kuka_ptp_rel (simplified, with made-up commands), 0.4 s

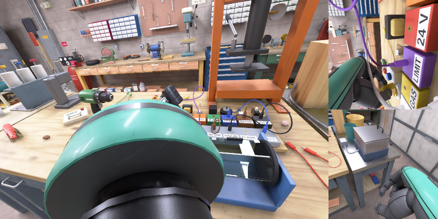R joints 114 88 -78 106 120 -77 17, 428 -306 282, -13 46 -88, 96 29 1, 11, tips 15 28 124, 15 65 125, 7 43 74, -10 41 66, -22 39 59. L joints -47 31 70 133 10 -87 2, 132 676 93, -52 57 -64, -72 -70 -3, 1, tips 18 -36 124, 16 -60 125, 7 -44 66, -10 -42 58, -21 -40 53. Torso joints 250. Base. Head 80 30. Camera 69 89 426, 10 85 -51, 98 -18 -12

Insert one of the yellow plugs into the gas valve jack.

R: GRIP(10.7)
L: PTP_REL {A1 -0.38, A2 -0.36, A3 -3.45, A4 0.68, A5 -6.34, A6 -1.00, A7 -1.42}
L: GRIP(0.2)
L: SET_thumb({thumb_x -3.0, thumb_y -0.6, thumb_z 0.0})
L: SET_ring({ring_x 0.1, ring_y 0.0, ring_z 1.1})
